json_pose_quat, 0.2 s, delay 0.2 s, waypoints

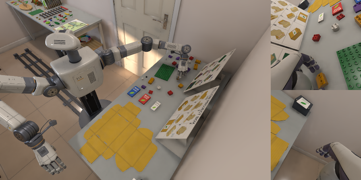R 463 -377 131, 0 0 -100, 100 0 0, 96, tips 15 -12 123, 21 106 124, 4 106 125, -13 107 122, -28 104 102. L 456 659 39, 0 0 -100, -59 81 0, 46, tips 15 -16 124, 24 -77 125, 6 -78 125, -10 -41 66, -21 -39 60. Base. Camera 882 -186 930, -48 40 -78, 66 75 -2
{"right": {"position": [0.463, -0.377, 0.131], "rotation": [0.001, -0.707, -0.708, 0.000], "gripper": 0.096, "thumb": [0.015, -0.012, 0.123], "index": [0.021, 0.106, 0.124], "middle": [0.004, 0.106, 0.125], "ring": [-0.013, 0.107, 0.122], "little": [-0.028, 0.104, 0.102]}, "left": {"position": [0.456, 0.659, 0.039], "rotation": [0.000, 0.308, -0.951, -0.002], "gripper": 0.046, "thumb": [0.015, -0.016, 0.124], "index": [0.024, -0.077, 0.125], "middle": [0.006, -0.078, 0.125], "ring": [-0.010, -0.041, 0.066], "little": [-0.021, -0.039, 0.060]}, "base": [0.000, 0.000, 0.000]}

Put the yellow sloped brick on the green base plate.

{"left": {"position": [0.457, 0.658, 0.028], "rotation": [-0.002, 0.310, -0.951, 0.001], "gripper": 0.038, "thumb": [0.015, -0.020, 0.124], "index": [0.024, -0.072, 0.125], "middle": [0.006, -0.073, 0.125], "ring": [-0.010, -0.041, 0.065], "little": [-0.021, -0.039, 0.059]}, "base": [0.000, 0.000, -0.001]}
